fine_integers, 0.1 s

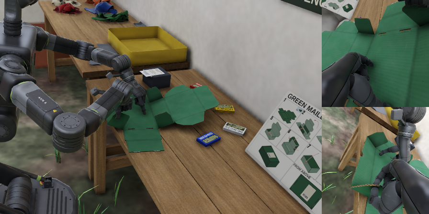R 439 -119 64, 1 7 -100, 20 98 7, 0, tips 18 35 106, 19 50 108, 6 46 65, -10 42 56, -22 42 51. L 533 36 13, 0 -1 -100, -68 73 -1, 70, tips 16 13 122, 12 -102 124, 6 -43 74, -10 -40 66, -22 -39 60. Base. Camera 277 -1412 851, 22 84 -49, 97 -21 9
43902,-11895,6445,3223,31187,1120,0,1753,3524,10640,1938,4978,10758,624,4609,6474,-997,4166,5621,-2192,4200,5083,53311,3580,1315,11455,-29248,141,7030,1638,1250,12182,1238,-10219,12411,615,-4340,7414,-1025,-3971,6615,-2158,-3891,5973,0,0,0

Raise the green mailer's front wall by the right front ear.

46277,-12061,6490,3270,31137,1113,0,2004,4819,10007,2203,3932,10020,622,4529,6304,-996,4359,5529,-2154,4206,5064,52938,3727,-134,11422,-29175,70,5565,1884,818,12268,1489,-9123,12728,634,-4306,7433,-1035,-3984,6616,-2136,-3891,5966,2,-1,4
